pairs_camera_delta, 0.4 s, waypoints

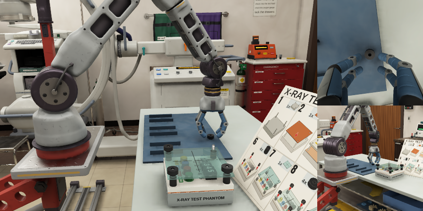R 202 103 986, 3 96 26, 99 1 -12, 38, tips 18 -27 147, 18 27 147, -18 26 146, -18 -27 147. Base. Camera 405, -3 -96 -26

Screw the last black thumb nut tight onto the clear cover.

position x=+0 y=+17 z=+5 rotation rx=+0.1 ry=+0.7 rz=-0.2 grip=-10 thumb thumb_x=+0 thumb_y=+6 thumb_z=+0 index index_x=+0 index_y=-6 index_z=+0 middle middle_x=+0 middle_y=-5 middle_z=+0 ring ring_x=+0 ring_y=+6 ring_z=+0 | base forward=+0 left=+0 turn_left=+0.0
